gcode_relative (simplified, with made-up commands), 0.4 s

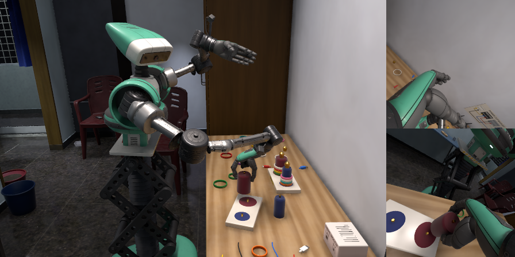R 455 -202 120, -1 -1 -100, -90 44 0, 50, tips 15 15 124, 24 80 125, 7 79 125, -10 43 56, -22 42 51. L 459 -63 610, 50 -84 -20, -80 -54 26, 96, tips 15 12 123, 21 -106 124, 4 -106 125, -13 -107 122, -28 -104 102. Base. Camera 309 -1353 742, -5 94 -33, 100 4 -4

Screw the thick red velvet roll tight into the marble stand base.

T1 G91 G1 X5.9 Y-13.1 Z-1.9 A0.0 B0.0 C0.0 S35.2
